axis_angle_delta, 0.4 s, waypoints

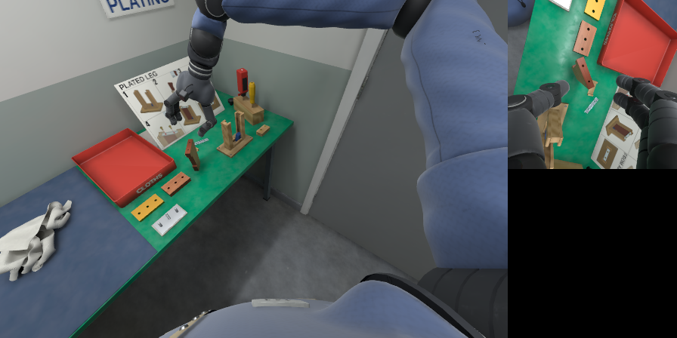R 696 97 227, 5 39 -92, 48 80 36, 70, tips 0 -47 176, 15 45 178, -15 45 178. Base. Camera 133 -19 620, 64 -12 -76, -18 -98 0

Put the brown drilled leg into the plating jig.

position: -0.1 2.4 -3.6; rotation: -0.73 -0.07 0.68 27.2; gripper: 7.0; thumb: 0.0 0.1 0.0; index: 0.0 0.1 0.0; middle: 0.0 0.0 0.0
base: 0.0 0.0 0.0
